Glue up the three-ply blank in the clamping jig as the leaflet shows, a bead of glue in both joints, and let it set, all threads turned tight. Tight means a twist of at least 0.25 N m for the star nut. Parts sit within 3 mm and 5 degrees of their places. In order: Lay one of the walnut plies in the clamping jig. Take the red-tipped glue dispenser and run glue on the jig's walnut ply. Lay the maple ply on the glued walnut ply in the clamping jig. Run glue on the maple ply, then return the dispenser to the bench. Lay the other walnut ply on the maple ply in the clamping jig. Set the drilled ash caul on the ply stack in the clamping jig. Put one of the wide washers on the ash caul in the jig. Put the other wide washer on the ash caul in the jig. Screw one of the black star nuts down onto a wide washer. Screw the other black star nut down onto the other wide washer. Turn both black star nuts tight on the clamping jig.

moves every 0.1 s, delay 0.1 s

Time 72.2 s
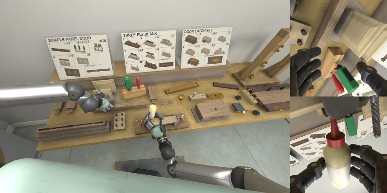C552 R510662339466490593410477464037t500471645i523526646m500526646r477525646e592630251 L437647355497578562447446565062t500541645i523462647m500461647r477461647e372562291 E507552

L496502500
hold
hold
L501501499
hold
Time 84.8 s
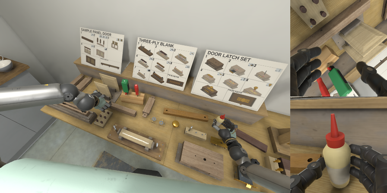C552 R626683339511530595599499488038t500471645i523525646m500526646r477525646e629599235 L431647360497577564447445564062t500541645i523462647m500461647r477461647e364562291 E507552

R499506501i500483495
R499505501
R499500501 L498503502
hold
hold
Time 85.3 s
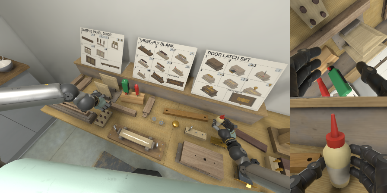C552 R626683340511530595599499488038t500471645i523526646m500526646r477525646e628600236 L431647360497577564447445564062t500541645i523462647m500461647r477461647e365562291 E507552

R499501501
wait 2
Rt500520494i500489498m500490498r500489497 L498504501
Rt500503500i500498500m500498500r500498500
Rt500499500i500501500m500501500r500501500
hold
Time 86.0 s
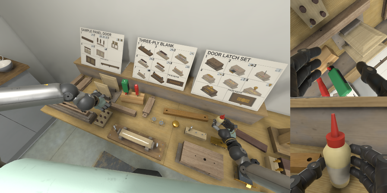C552 R626684340511530595599499488040t500470646i523526647m500527647r477526647e628599236 L431647360497577564447445564062t500541645i523462647m500461647r477461647e364562291 E507552

Rt500500499m500501500r500501500
Rt500500499i500501500m500501500
Rt500497500i500504500m500504500r500504500
Rt500493500i500509500m500508500r500508500
Rt500490500i500511500m500510500r500511500
